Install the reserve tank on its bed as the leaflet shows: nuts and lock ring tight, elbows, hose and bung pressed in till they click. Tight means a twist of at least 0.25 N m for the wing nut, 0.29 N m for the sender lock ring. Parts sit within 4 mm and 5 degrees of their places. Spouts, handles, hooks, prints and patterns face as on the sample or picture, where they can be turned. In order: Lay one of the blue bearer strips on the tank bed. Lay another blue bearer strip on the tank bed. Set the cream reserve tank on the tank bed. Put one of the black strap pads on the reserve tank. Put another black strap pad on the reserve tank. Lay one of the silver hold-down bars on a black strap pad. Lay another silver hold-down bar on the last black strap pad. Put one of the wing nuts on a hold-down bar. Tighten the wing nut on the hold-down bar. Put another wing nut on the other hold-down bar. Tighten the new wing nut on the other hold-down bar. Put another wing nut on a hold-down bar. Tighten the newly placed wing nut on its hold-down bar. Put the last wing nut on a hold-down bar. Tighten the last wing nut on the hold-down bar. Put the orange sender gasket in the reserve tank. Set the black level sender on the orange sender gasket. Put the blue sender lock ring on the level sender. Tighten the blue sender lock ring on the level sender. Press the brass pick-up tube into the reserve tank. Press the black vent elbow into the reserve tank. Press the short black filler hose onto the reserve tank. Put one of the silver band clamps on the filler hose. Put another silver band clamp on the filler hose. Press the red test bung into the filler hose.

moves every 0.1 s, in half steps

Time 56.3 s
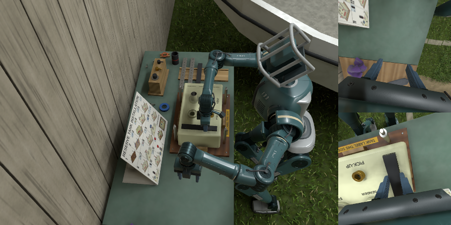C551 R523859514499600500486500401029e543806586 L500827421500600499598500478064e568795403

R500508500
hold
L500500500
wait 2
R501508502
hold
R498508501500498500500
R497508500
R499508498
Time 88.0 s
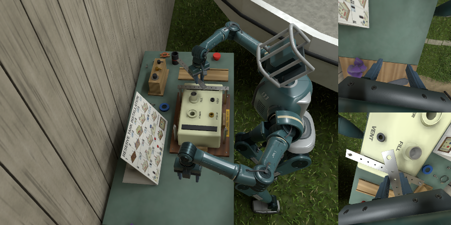C551 R520842581500600500415500447027e567800638 L499827421500600499598499478064e568795403

R525490400501464502500
R523492402500462500500
R525496403500462500500
R525498403500464500500
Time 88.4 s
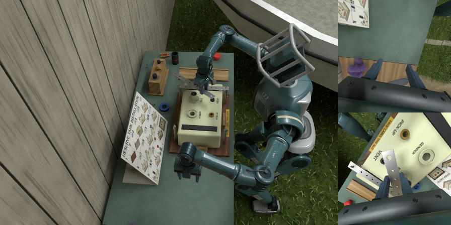C551 R525841560500600500433500426027e558798627 L499827421500600499598499478064e568795403

R523498402501464502500
R523502402501464502500
R525508403500462500500
R525518403500464500500
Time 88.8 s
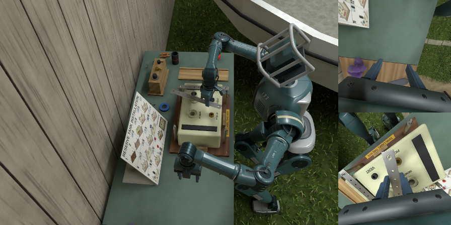C551 R530842539500600501456501410027e549797610 L499827421500600499598499478064e568795403

R524526406498464501500e473506419
R522528413498468501500e480504424
R518524427500472503500
R513518449500480503500
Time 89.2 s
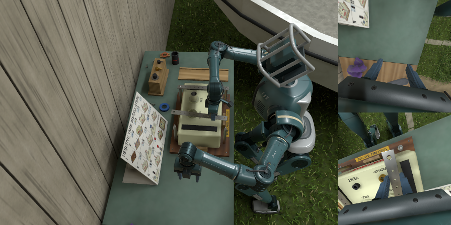C551 R535848520500600501479501402027e544799594 L499827421500600499598499478064e568795403

R508512468498488501500
R503504485
hold
R498498501501500502500
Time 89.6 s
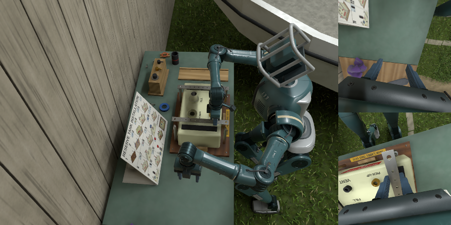C551 R536850516500600500485500401027e544800590 L500827421500600499598499478064e568795403

hold
hold
R500498500500500503500
hold
hold
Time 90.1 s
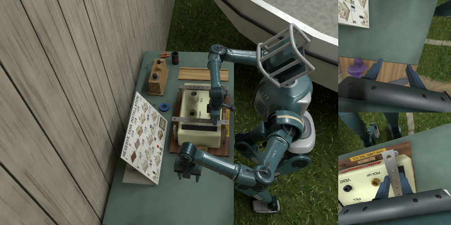C551 R536850516499600500485500401027e544800590 L499827421500600499598499478064e568795403

R499502496
R498504491500498503500
R499510486
R501512482
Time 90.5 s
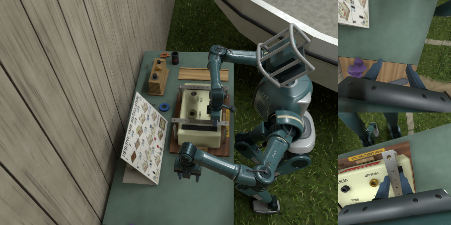C551 R536851515499600500486500401027e543800589 L499827421500600499598499478064e568795403

R499514483
R498514488
R499512496
R499508498
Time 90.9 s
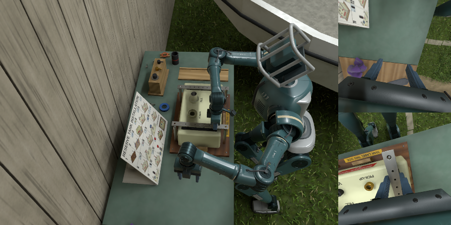C551 R536854512499600500486500401027e543802586 L499827421500600499598499478064e568795403

R500508500
R500508500
R502510499500498500500
R502510499500496497500
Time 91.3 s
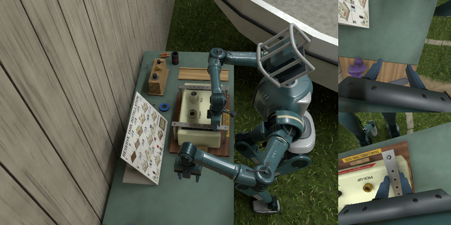C551 R535856511497600500486500401027e543802586 L500827421500600499598499478064e568795403

R502508499
R502506499500496497500
R499506498
R499506498
